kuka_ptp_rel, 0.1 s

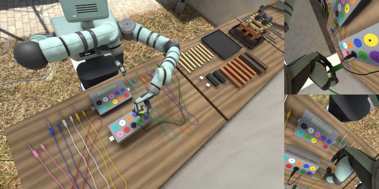R joints 140 37 -77 113 -118 97 89, 445 66 1034, 92 2 -40, -39 26 -88, 11, tips 14 23 91, 15 56 92, 5 37 63. L joints 95 60 -55 93 -88 45 85, 664 50 1012, 81 -31 -51, 37 93 2, 3, tips 14 -28 90, 15 -49 91, 5 -38 52. Torso joints 120. Base. Camera 794 -104 1584, -35 32 -88, 46 88 14

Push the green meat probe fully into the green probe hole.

R: GRIP(10.3)
L: PTP_REL {A1 -0.26, A2 0.02, A3 -0.03, A4 0.17, A5 -0.08, A6 -0.24, A7 0.06}
L: GRIP(0.2)
